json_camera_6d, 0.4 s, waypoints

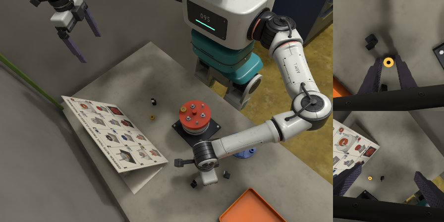R -293 -249 786, 17 49 86, 23 -86 45, 128. L 154 251 817, 17 49 86, -21 -83 51, 33. Base. Camera 866, -16 -49 -86
{"right": {"position": [-0.293, -0.249, 0.786], "rotation": [-0.958, -0.124, 0.257, 0.232, -0.864, 0.447], "gripper": 0.128}, "left": {"position": [0.154, 0.251, 0.817], "rotation": [-0.963, 0.267, 0.037, -0.211, -0.831, 0.514], "gripper": 0.033}, "base": [0.000, 0.000, 0.000]}

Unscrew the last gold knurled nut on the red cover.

{"right": {"position": [-0.293, -0.250, 0.786], "rotation": [-0.958, -0.124, 0.257, 0.231, -0.864, 0.447], "gripper": 0.128}, "left": {"position": [0.143, 0.219, 0.779], "rotation": [-0.966, -0.094, 0.240, 0.198, -0.867, 0.457], "gripper": 0.033}, "base": [0.000, 0.000, 0.000]}
